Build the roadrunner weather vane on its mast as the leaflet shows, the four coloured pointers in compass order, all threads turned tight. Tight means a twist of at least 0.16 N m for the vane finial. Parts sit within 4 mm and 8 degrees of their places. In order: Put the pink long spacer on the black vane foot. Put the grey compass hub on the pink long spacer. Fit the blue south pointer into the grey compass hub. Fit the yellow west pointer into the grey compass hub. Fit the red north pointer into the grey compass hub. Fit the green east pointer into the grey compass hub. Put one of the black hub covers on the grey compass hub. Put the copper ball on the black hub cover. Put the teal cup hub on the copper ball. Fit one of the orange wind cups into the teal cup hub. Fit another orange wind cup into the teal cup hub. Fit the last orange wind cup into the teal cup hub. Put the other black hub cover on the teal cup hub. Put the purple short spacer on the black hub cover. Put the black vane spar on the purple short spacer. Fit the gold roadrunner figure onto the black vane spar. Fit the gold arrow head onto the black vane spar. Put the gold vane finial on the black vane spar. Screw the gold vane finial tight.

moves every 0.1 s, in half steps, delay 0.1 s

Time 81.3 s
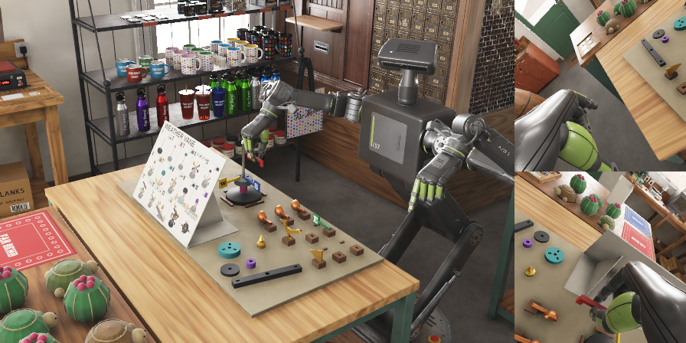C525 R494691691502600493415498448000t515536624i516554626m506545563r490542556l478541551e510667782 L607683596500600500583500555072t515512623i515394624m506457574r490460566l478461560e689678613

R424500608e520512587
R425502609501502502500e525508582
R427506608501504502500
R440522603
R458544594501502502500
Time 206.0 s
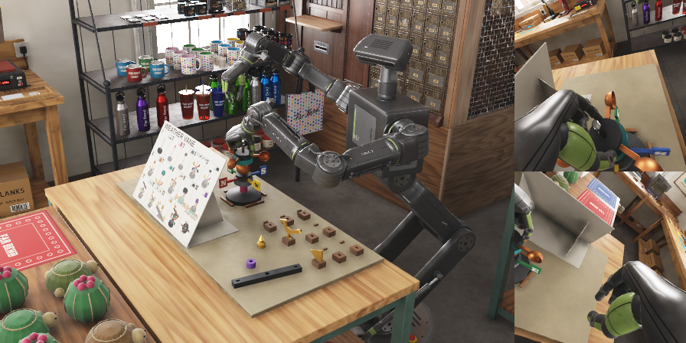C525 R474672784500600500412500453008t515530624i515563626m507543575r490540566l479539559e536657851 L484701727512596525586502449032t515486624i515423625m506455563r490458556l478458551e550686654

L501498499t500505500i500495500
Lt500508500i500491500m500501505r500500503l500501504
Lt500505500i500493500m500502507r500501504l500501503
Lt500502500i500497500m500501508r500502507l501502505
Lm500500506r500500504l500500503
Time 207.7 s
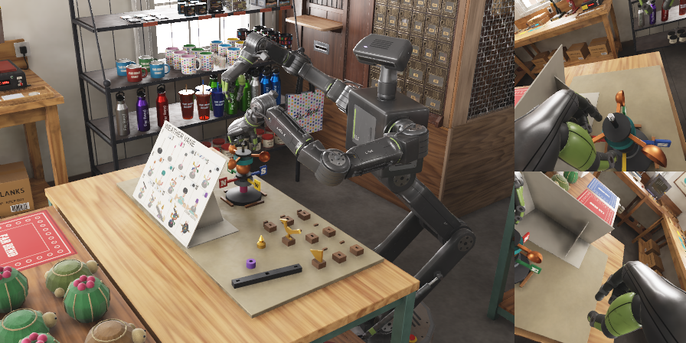C525 R474672784500600500412500453008t515530624i515563626m507543575r490540566l479539559e536657851 L487693717511596526588502453032t515486624i515422626m506456575r491460566l479461559e554683647

L556498374503480497500i500505500m500500499r500500499
L557498376503482497500i500501500r500500499
L556498377503482497500i500499500
L553502374503480497500
L547508374503480497500m500500501
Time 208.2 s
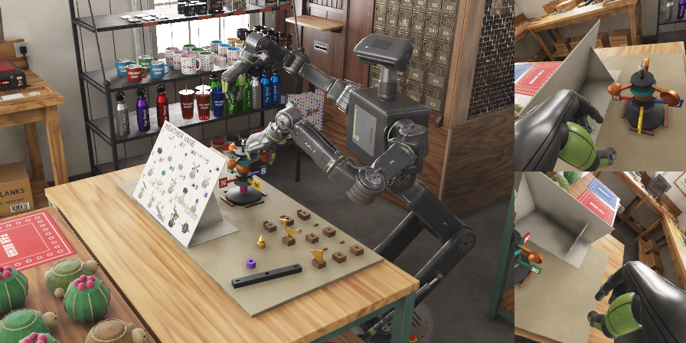C525 R474672783500600500412500453008t515530624i515563626m507543575r490540566l479539559e536657851 L501692684508595531596502471026t515482624i515425626m506456574r490459566l479461560e575686625

L539520374503480497500e589506457
L528532371501480499500
L512548376501480499500
L496562385503482500500
L479576397503484500500
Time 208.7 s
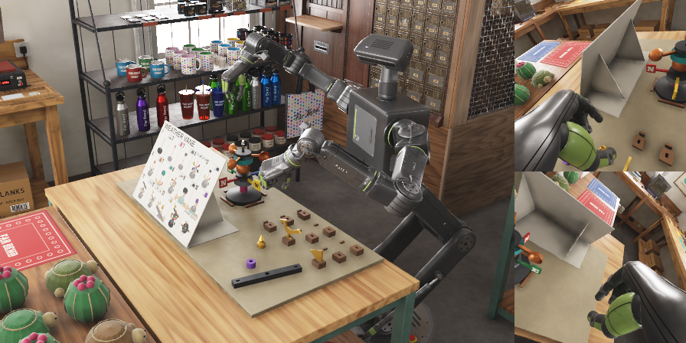C525 R474672783500600500412500453008t515530624i515563626m507543575r490540566l479539559e536657851 L509700650503594534599501489027t515482624i515424626m506456575r490459566l479461560e598689614

L467584406501486499500
L457592416501488499500
L452594429500490500500
L454586442500490500500
L461570455500492500500
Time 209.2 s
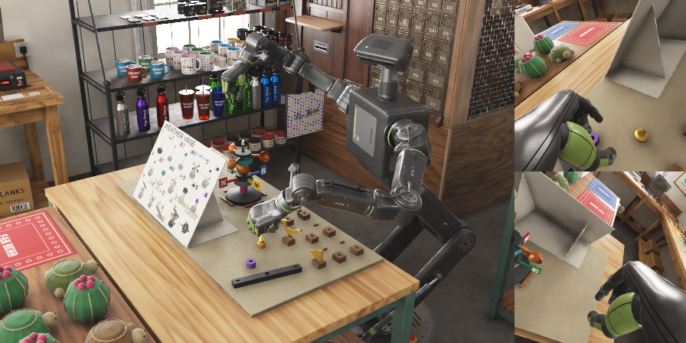C525 R474672783500600500412500453008t515530624i515563626m507543575r490540566l479539559e536657851 L499723625499593537600500502027t515482624i515424626m506456575r490459566l479461560e596697616

L472548469499494501500
L482528482
L492512491499498501500
hold
hold
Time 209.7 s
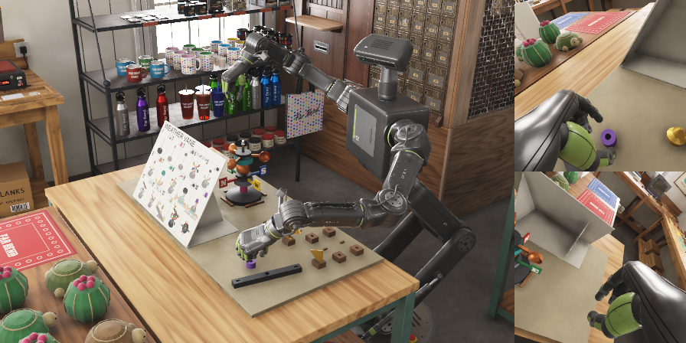C525 R474672783500600500412500453008t515530624i515563626m507543575r490540566l479539559e536657851 L491736617497593538600500506027t515482624i515424626m506456575r490459566l479461560e589700620

hold
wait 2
L500496503
hold
L501496504
hold
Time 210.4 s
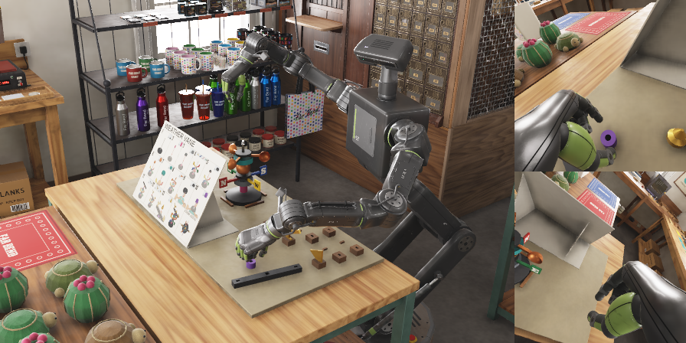C525 R474672783500600500412500453008t515530624i515563626m507543575r490540566l479539559e536657851 L491735617497593537600500507027t515482624i515424626m506456575r490459566l479461560e589700620

L501498501
hold
L501508501
L501522504
L500532506t500495500i500506500e500508503
L499530504
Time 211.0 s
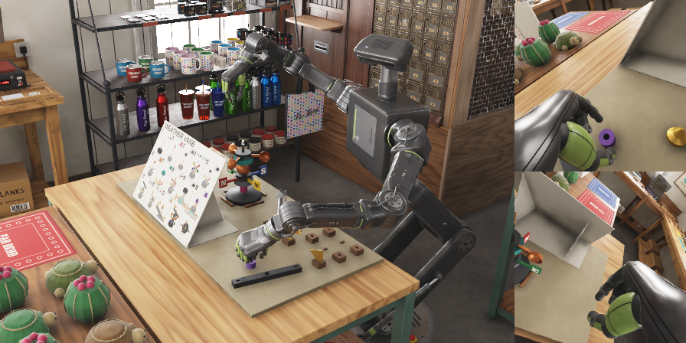C525 R474672783500600500412500453008t515530624i515563626m507543575r490540566l479539559e536657851 L491738618497593537600500507027t515482624i515424626m506456575r490459566l479461560e589701621

L501520501t500495500i500506500
Lt500496500i500506500
L503500500t500496500i500506500
Lt500496500i500506500
Lt500496500i500506500
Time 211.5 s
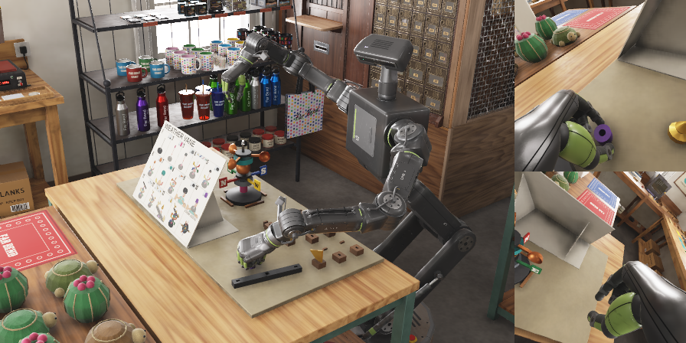C525 R474672783500600500412500453008t515530624i515563626m507543575r490540566l479539559e536657851 L491743618497593537600501507016t515475624i516433626m506456575r490459566l479461560e589703621

Lt500495500i500502500
Lt500495499i500506498m500500499
Lt501488497i502513496m500500497r500500498l500500498
L501490501t501481494i503521493r500500497
L501474501t501480494i503520493m500500497l501500497
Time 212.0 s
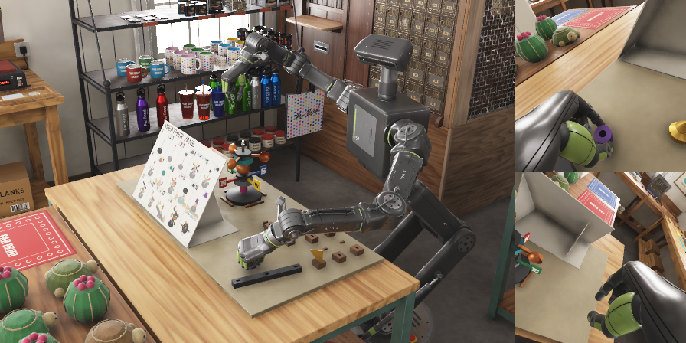C525 R474672783500600500412500453008t515530624i515563626m507543575r490540566l479539559e536657851 L491743618497593537600500507012t515473625i515436626m506456573r490459565l479461559e589703621

L501464501t501479493i503521492m500500497r500500497
L501466501t502479493m500500497r500500497l501499498
L503474500m500500497l501500498
L503486500m500500497r500500497l500500498
hold
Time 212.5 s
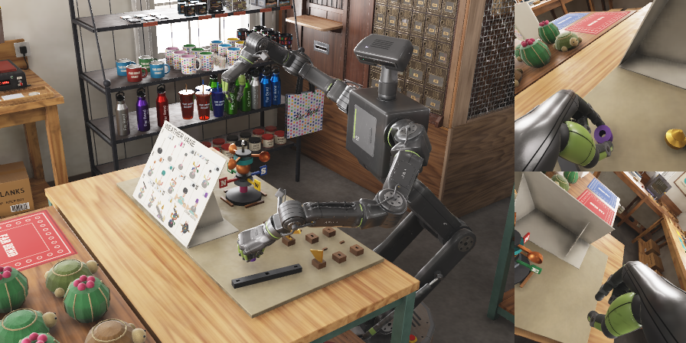C525 R474672783500600500412500453008t515530624i515563626m507543575r490540566l479539559e536657851 L491736618497593537600501507010t515472624i515437626m506456569r490460561l479460555e589700620

Lm500500497r500499497l500500498
hold
L503488506m500500497l500499498
L506472514r499499499
L511446526
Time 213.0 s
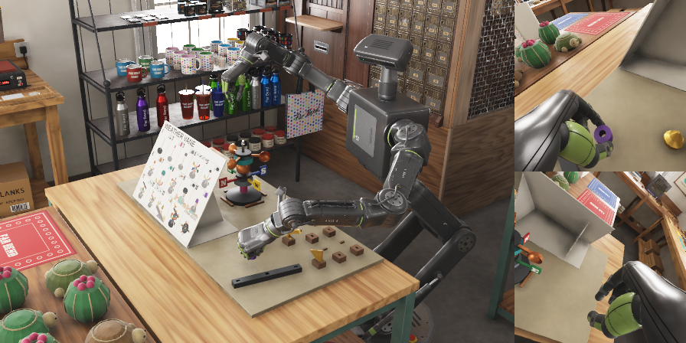C525 R474672783500600500412500453008t515530624i515563626m507543575r490540566l479539559e536657851 L491734619497593537600500507010t515472624i515437626m506456564r491459557l479460552e589700620

L517416540m500499499r499499499l500499499
L521396552500502500500
L521390558
L519390562e503458492
L519390568503502500500
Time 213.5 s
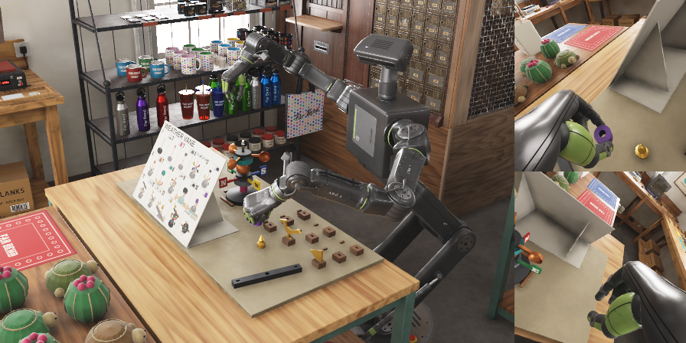C525 R474672783500600500412500453008t515530624i515563626m507543575r490540566l479539559e536657851 L496711631497593537600501506011t515472624i515437626m507455563r490458556l478459551e593693617

L519396576
L515406586501504499500
L512418598
L506432609
L504450617500502500500
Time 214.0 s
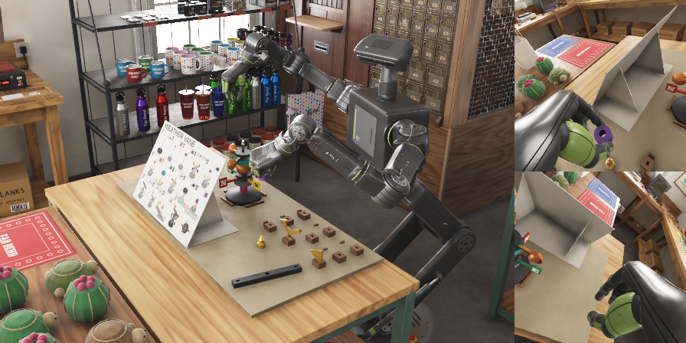C525 R474672783500600500412500453008t515530624i515563626m507543575r490540566l479539559e536657851 L500686654498593537600500504011t515472624i515437626m507455563r490458556l478459551e588683618

L498470623500504500500
L494486624e445482532
L487496626503504500500
L481502626501504501500
L472506623500504500500
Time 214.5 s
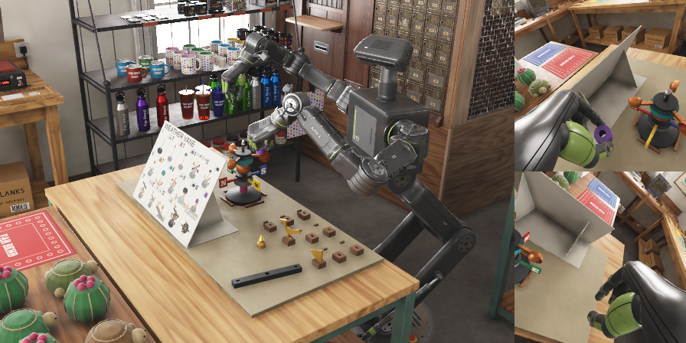C525 R474672783500600500412500453008t515530624i515563626m507543575r490540566l479539559e536657851 L498681688500593538600500501011t515472624i515437626m507455563r490458556l478459551e573679626

L467508620
L461510617500502500500
L461512606501502501500
L464510589501502501500e456488563
L473508563
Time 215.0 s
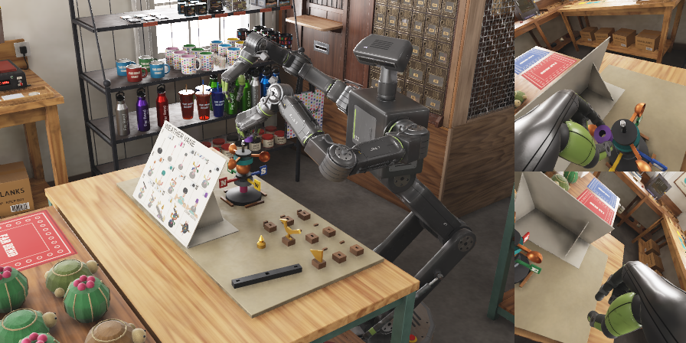C525 R474672784500600500412500453008t515530624i515563626m507543575r490540566l479539559e536657851 L488684719501593537600499499011t515472624i515437626m507455563r490458556l478459551e555676645

L481504541
L490506521
L496498507
hold
hold
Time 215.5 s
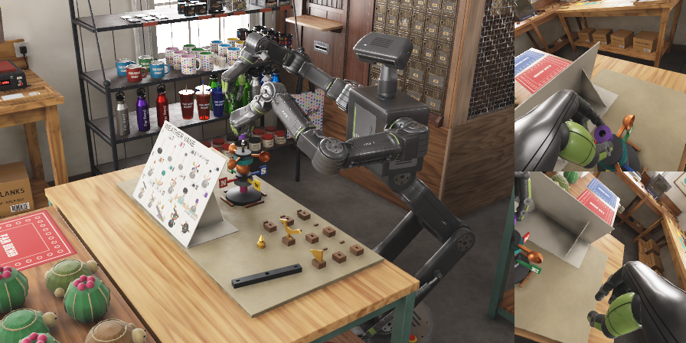C525 R474672783500600500412500453008t515530624i515563626m507543575r490540566l479539559e536656851 L483685728501593538600500499011t515472624i515437626m507455563r490458556l478459551e550675653

L504498499
hold
L503500497
L504504496
L506506494
L506508494
L503508497
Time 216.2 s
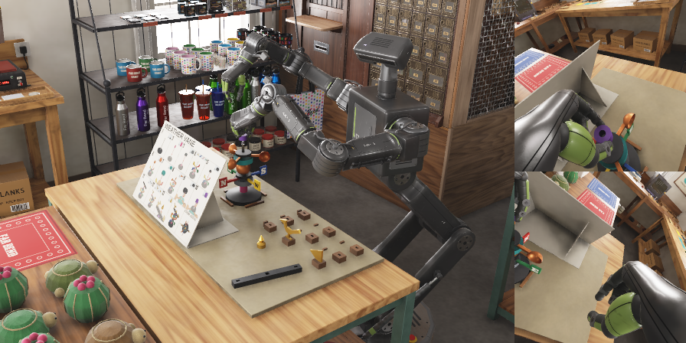C525 R474672783500600500412500453008t515530624i515563626m507543575r490540566l479539559e536656851 L484687727501593538600500498011t515472624i515437626m507455563r490458556l478459551e551676652

L501508499
L501508499
L503510497
L503506497
hold
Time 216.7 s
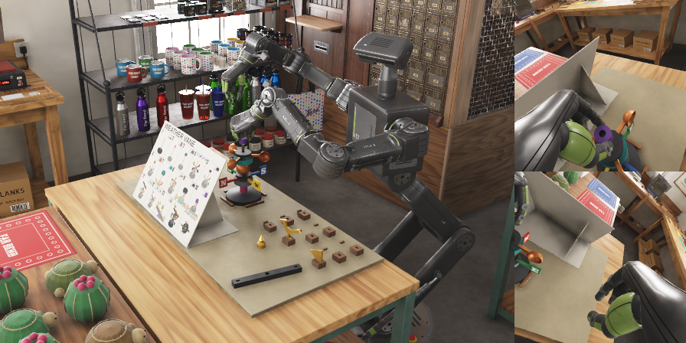C525 R474672784500600500412500453008t515530624i515563626m507543575r490540566l479539559e536656851 L484690727501593538600500498011t515472624i515437626m507455563r490458556l478459551e551678652

L504498499
hold
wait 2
L503498497
L504498496
hold
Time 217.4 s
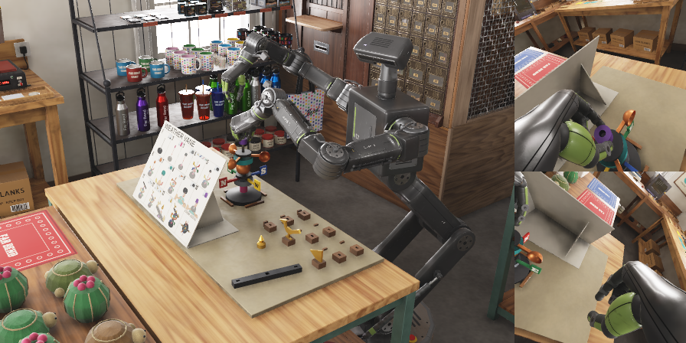C525 R474672784500600500412500453008t515530624i515563626m507543575r490540566l479539559e536656851 L484690727501593538600500499011t515472624i515437626m507455563r490458556l478459551e551678652

hold
L504516496
L503536497499500501500
L503542497
L503536497t500485496i503517495r500499500
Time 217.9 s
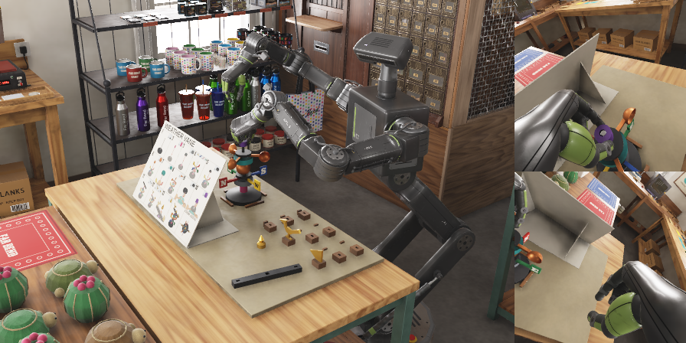C525 R474672784500600500412500453008t515530624i515563626m507543575r490540566l479539559e536656851 L484694727500593537600500498011t516472624i515437626m507455563r490458556l478459551e552680651

L503520497t500495499i501506499
Lt500501500i500499500r500501500
Lt500503500i499497500r500501500
Lt500505500i500495500
Lt499507500i500492499m500502503r500501504l500500503
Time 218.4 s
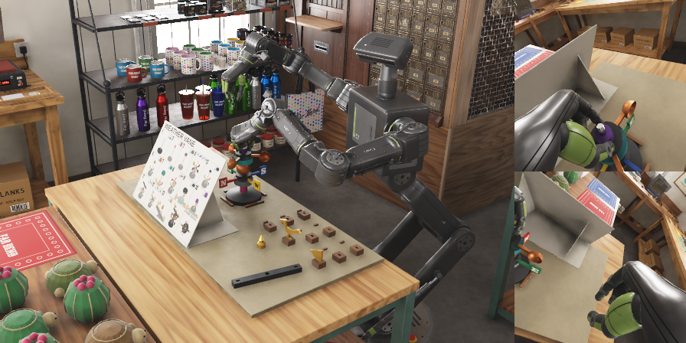C525 R474672783500600500412500453008t515530624i515563626m507543575r490540566l479539559e536656851 L484699727500593537600500499014t516474624i515434626m507455563r490458556l478459551e552683650

Lt499504500i500494499m500501504l500501503
Lt499501500i500497500m500500506r500501507l501502506
Lm500500506
Li500501500m500500506r500500504l500500503
Lm500500505r500500502l500500502
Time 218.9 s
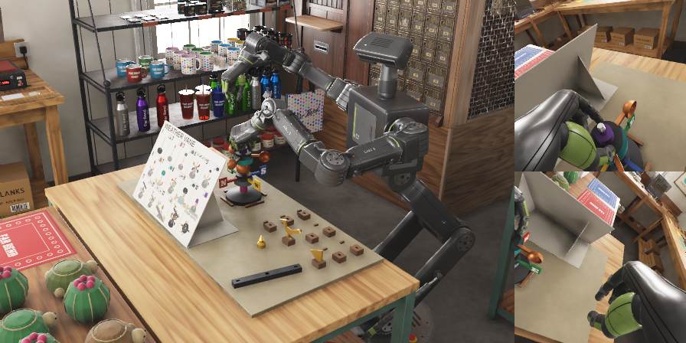C525 R474672783500600500412500453008t515530624i515563626m507543575r490540566l479539559e536656851 L484699727500593537600500499022t515479624i515427626m507456569r490460563l479461557e552683650

Lm500500502r500500502
Lm500500501
L503494497t500504500i500496500l501500501
L501480490
L502466476t500501500i500499500
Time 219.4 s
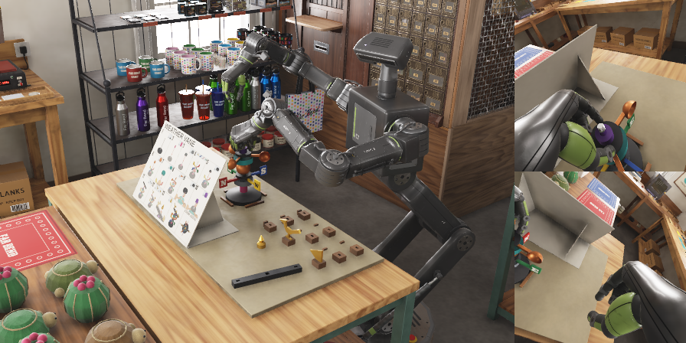C525 R474672783500600500412500453008t515530624i515563626m507543575r490540566l479539559e536656851 L484698726500593537600500498024t515480624i515426625m507456574r490460566l479461559e552683650

L505464451t500498500i500502500
L509468427500496500500
L526478415500482500500e537494446
L542488414501468501500e547496439
L556500406500454500500e556498434
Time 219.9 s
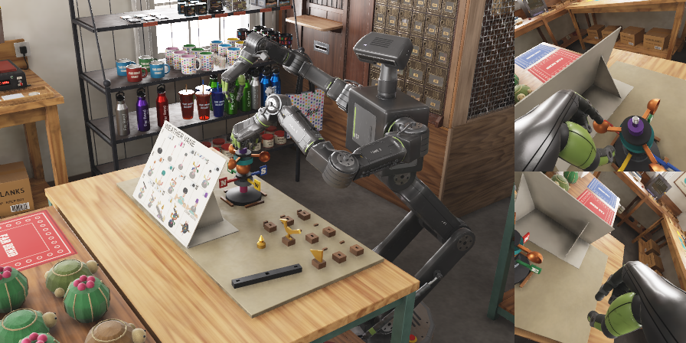C525 R474672783500600500412500453008t515530624i515563626m507543575r490540566l479539559e536656851 L487691710497593537600501508023t515479624i515427625m507456574r490460566l479461560e557680642

L561508397501446499500
L561518391500440497500
L553516389499440499500
L546528387499440499500
L540534387499440499500
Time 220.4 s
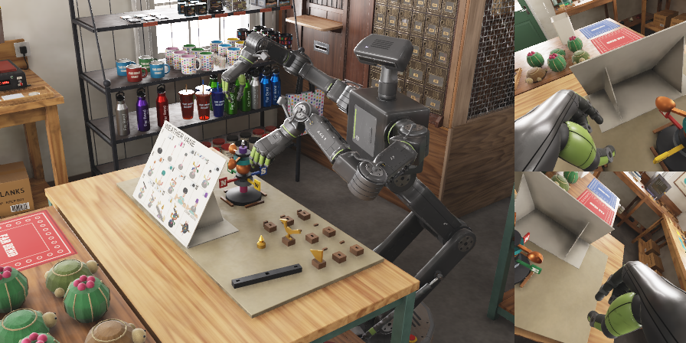C525 R474672783500600500412500453008t515530624i515563626m507543575r490540566l479539559e536657851 L500695681478593531583501556022t515479624i515427625m507456574r490460566l479461560e574681626

L535540387499440499500e552510471
L529544387500440500500e551510475
L522548388500442500500e541514482
L518552390499442499500e534520486
L512554390499442499500e526520492
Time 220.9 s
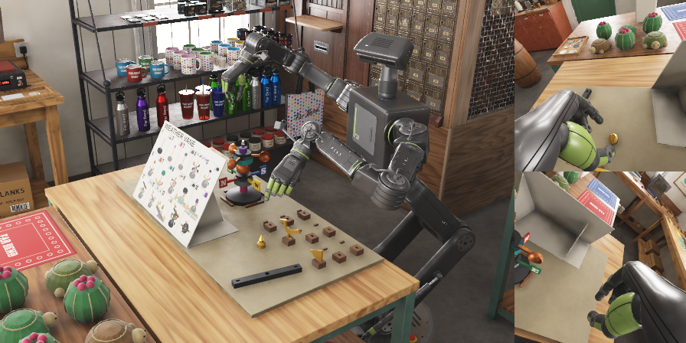C525 R474672783500600500412500453008t515530624i515563626m507543575r490540566l479539559e536656851 L507707650465592515540500592022t515479624i515427625m507456574r490460566l479461560e588685617

L508554391499444499500e514516497
L502562394499446499500e510522499
L498562398499448501500e499522504
L492564404500452500500
L488560411500456500500
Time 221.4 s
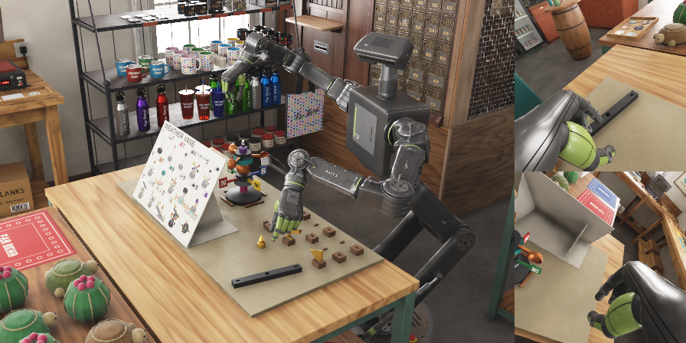C525 R474672783500600500412500453008t515530624i515563626m507543575r490540566l479539559e536656851 L507723621463593496490500600022t515479624i515427625m507456574r490460566l479461560e592690617

L486552426497462500500
L489542443497470500500
L492528463500480500500
L496516476500488500500
L497506489
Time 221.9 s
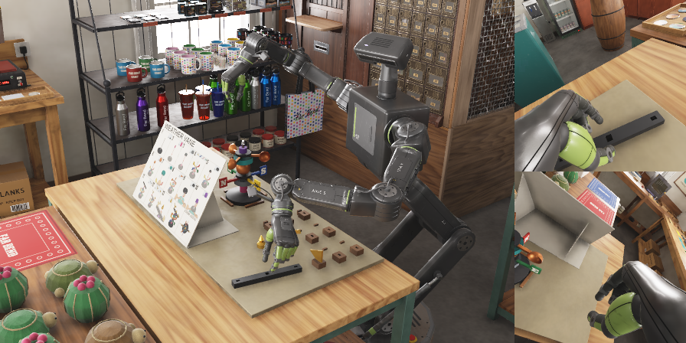C525 R474672783500600500412500453008t515530624i515563626m507543575r490540566l479539559e536656851 L504735604466593486463500593022t515479624i515427625m507456574r490460566l479461560e587695620

L500502497
hold
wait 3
L500498503
hold
L500496503
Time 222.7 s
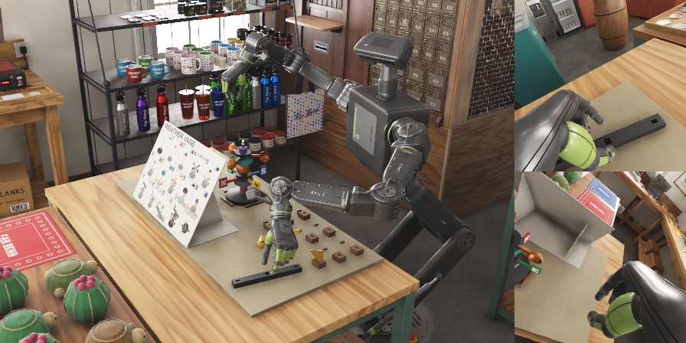C525 R474672783500600500412500453008t515530624i515563626m507543575r490540566l479539559e536656851 L503736603466593485462500592022t515479624i515427625m507456574r490460566l479461560e586696621

hold
hold
hold
L501514501
L500530503500502503500t500495500i500505500
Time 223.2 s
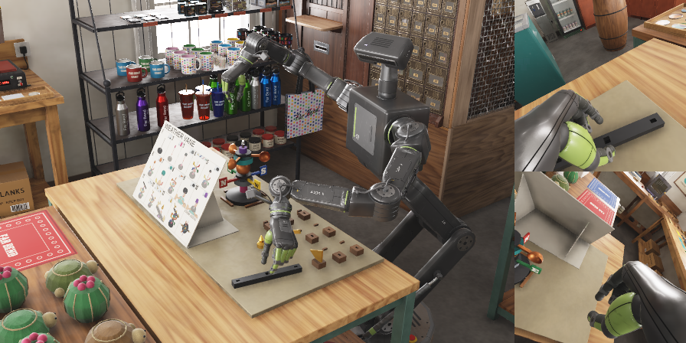C525 R474672783500600500412500453008t515530624i515563626m507543575r490540566l479539559e536656851 L503736603466593485462500592022t515479624i515427625m507456574r490460566l479461560e586696621

L500536503
L501526501i500505500e499506501
L501514501t500496500i500505500
Lt500496500i500505500
Lt500496500i500505500
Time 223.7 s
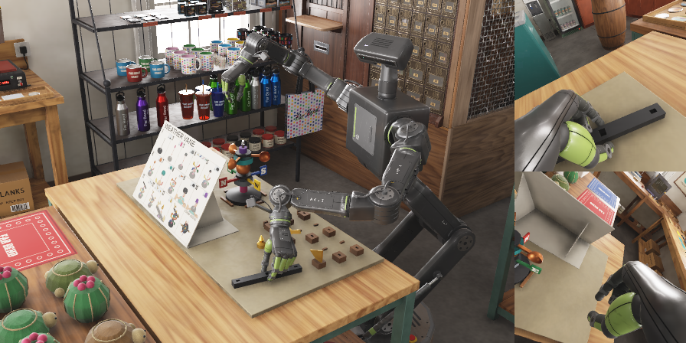C525 R474672783500600500412500453008t515530624i515563626m507543575r490540566l479539559e536656851 L502743604465592486463500593013t515473624i515434625m507456574r490460566l479461560e586698621

Lt499495500i500505500
Lt500496500i500500499
Lt500496499i501505499
Lt501488496i502514496m500500498r500500498l500500498
L503496500t502480493i504523492m500500497r500500497
L503482500t502478492i504524491m500500497l501500497
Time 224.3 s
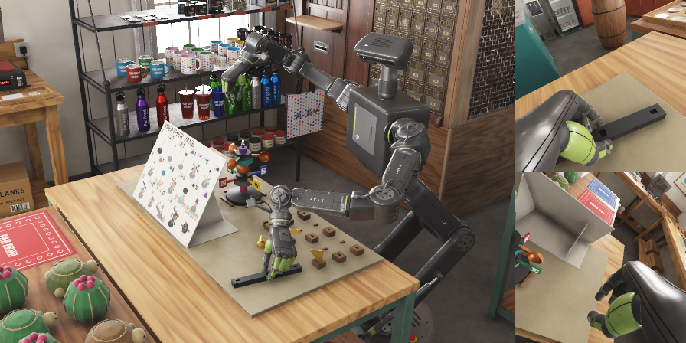C525 R474672783500600500412500453008t515530624i515563626m507543575r490540566l479539559e536656851 L502743604465592486463500593007t515469624i515437625m507456573r490460565l479461559e586698621

L501468499t502477492m500500497r500500497
L500462500m500500497r500500497l501500498
L501466501m500500497r500500497l500500498
L501478501t503477491m500500497r500500497l500500498
hold
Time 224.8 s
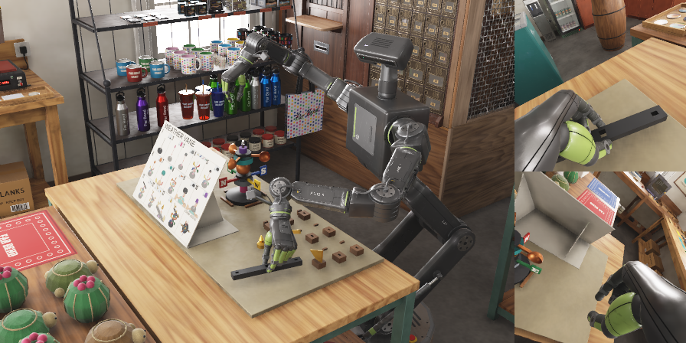C525 R474672783500600500412500453008t515530624i515563626m507543575r490540566l479539559e536656851 L502736604465592486463500593007t515469624i515438625m507456568r490460561l479460555e586696621

Lm500500497r500499497l500499498
hold
L503494503m500500497r500499498l500499498
L503480509500502500500
L500458517500504500500
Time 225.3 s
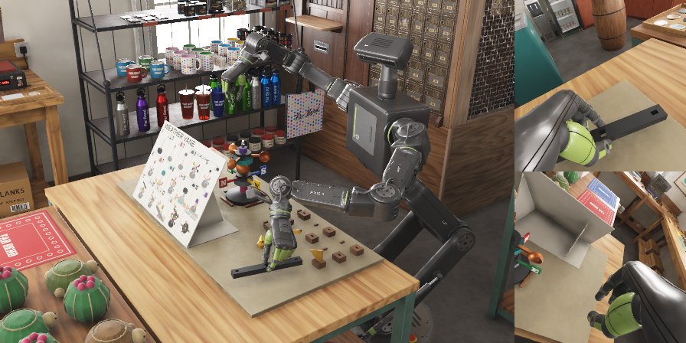C525 R474672783500600500412500453008t515530624i515563626m507543575r490540566l479539559e536656851 L502736604465593486463500593007t515469624i515438625m507456564r490459557l479459552e586696621

L496428530500510500500m500499499r500499499l500499499
L494404542500514500500e487462499
L494388548500514500500e483450500
L494382551500516500500t504478492r499499499
L493382552501516499500e474446508
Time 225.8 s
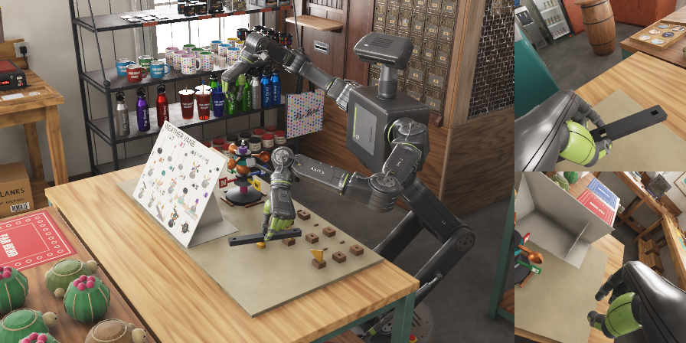C525 R474672783500600500412500453008t515530624i515563626m507543575r490540566l479539559e536656851 L501713614463592489473500596007t515469624i515438625m507455562r490458556l478458551e584688620

Re497500497 L493382555501516499500e477424508
L491386559500520500500e483402511
L491390565501522501500e491398514
L490398578501524501500e491398523
L488408588500528500500e494398531
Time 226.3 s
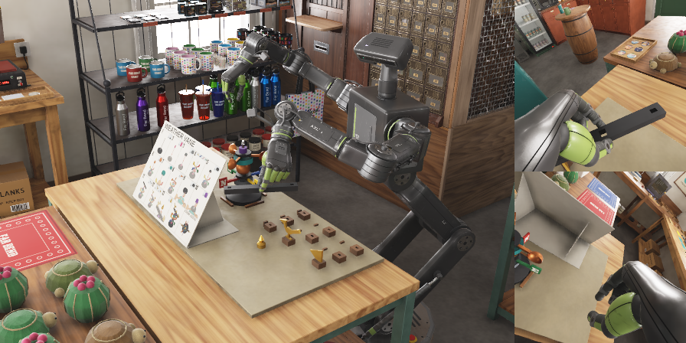C525 R474672783500600500412500453008t515530624i515563626m507543575r490540566l479539559e536656851 L498683631463593496491500600007t516469624i515438625m507455562r490457556l478458551e579666623

L485422599500532500500e496402538
L485438607501534501500e494414542
L484456614501536501500e484440541
L482474619500538500500e473470538
L482490622500540500500e466486539
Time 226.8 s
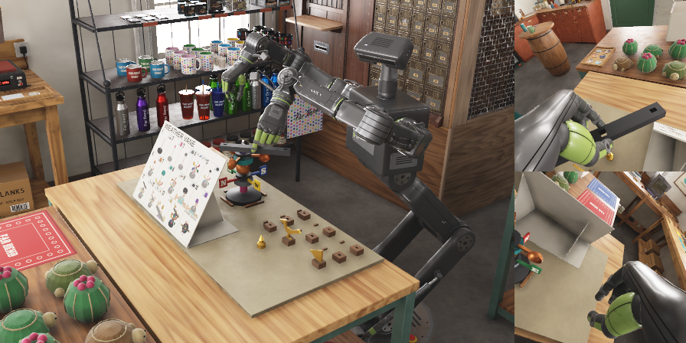C525 R474672783500600500412500453008t515530624i515563626m507543575r490540566l479539559e536656851 L494668660464593507521501598007t516469624i515438625m507455562r490457556l478458551e576643633

L482502622500540500500e463494539
L482510622501540501500e460500539
L484518620501538501500e459504541
L484526617500538500500e459510544
L482532616500538500500e459514546
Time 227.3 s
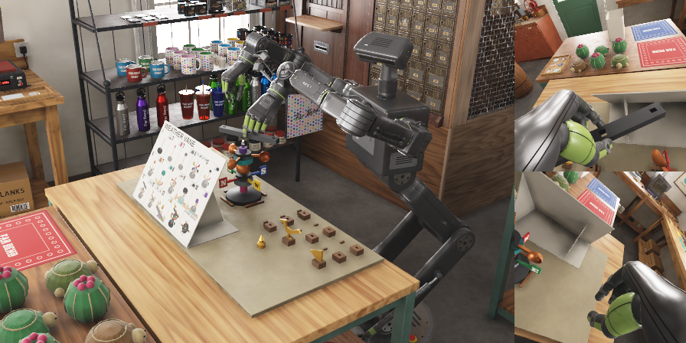C525 R474672783500600500412500453008t515530624i515563626m507543575r490540566l479539559e536656851 L489671693469593520555501583007t516469624i515438625m507455562r490457556l478458551e566641644

L482540610501536501500e454526545
L484542603501534501500e456534544
L487540586500528500500e463530539
L491536568500522500500e472524534
L495524547501516501500e481516524
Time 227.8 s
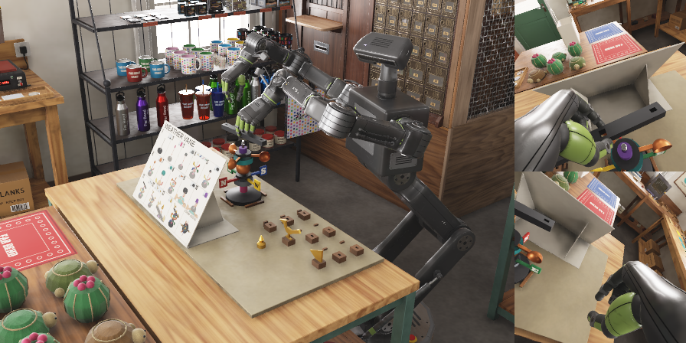C525 R474672783500600500412500453008t515530624i515563626m507543575r490540566l479539559e536656851 L485682722477593528578500563007t516469624i515438625m507455562r490457556l478458551e555648656

L498516527501510501500t501478492e490510515
L501506513
hold
hold
hold
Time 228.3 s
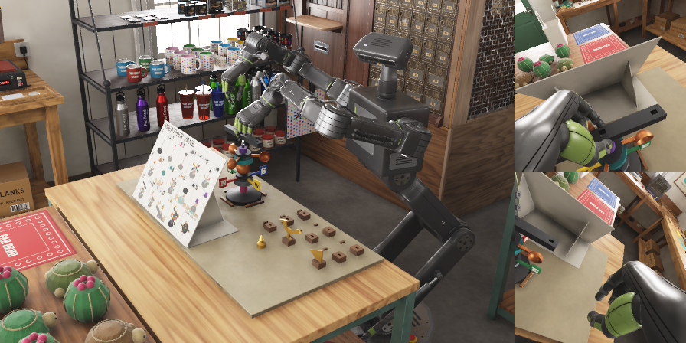C525 R474672783500600500412500453008t515530624i515563626m507543575r490540566l479539559e536656851 L484686727479593530582501558007t515469624i515438625m507455562r490457556l478458551e552650660

L503496497
hold
L504496496
hold
L504496496
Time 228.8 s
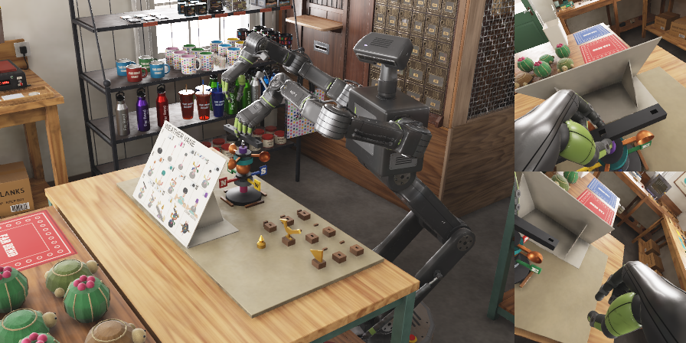C525 R474672783500600500412500453008t515530624i515563626m507543575r490540566l479539559e536656851 L484686727478593530582500558007t515469624i515438625m507455562r490457556l478458551e552650660

hold
hold
hold
L503500497499502501500
L503506497499504501500
